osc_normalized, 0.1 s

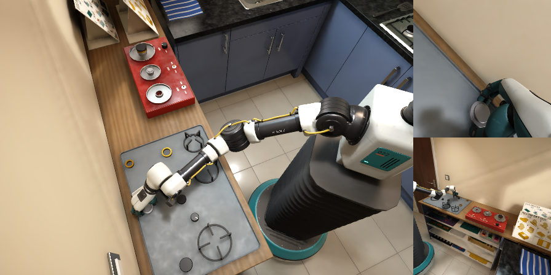R 426 -701 935, 0 0 -100, 85 -53 0, 45, tips 15 16 125, 24 76 125, 7 76 125, -10 40 66, -21 39 60. Base. Camera 555 -376 1975, -45 -19 -87, -39 92 0

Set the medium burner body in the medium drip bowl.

[0.000, 0.000, 0.000, 0.000, 0.000, 0.000, 0.38, 0.000, 0.010, -0.003, 0.000, 0.000, 0.000, 0.000, 0.000, 0.000, 0.000, 0.000, 0.000, 0.000, 0.000, 0.000, 0.000, 0.000, 0.000]
